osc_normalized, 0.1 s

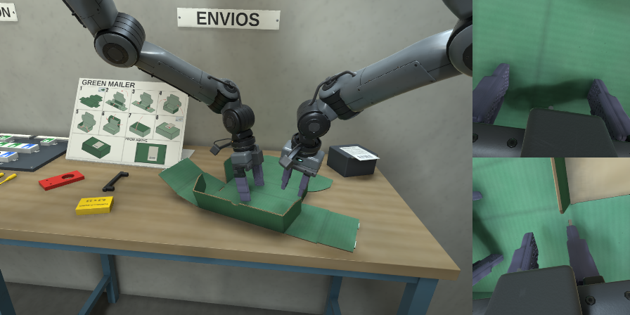R 391 -181 63, 21 17 -96, -3 -98 -18, 36. L 408 -61 18, -1 -25 -97, -100 2 0, 94. Base. Camera -318 -326 435, 84 37 -38, 42 -91 3

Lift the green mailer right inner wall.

[0.000, 0.000, 0.000, 0.000, 0.000, 0.000, 0.23, 0.000, 0.000, 0.000, 0.000, 0.000, 0.000, -0.99, 0.000, 0.000, 0.000]
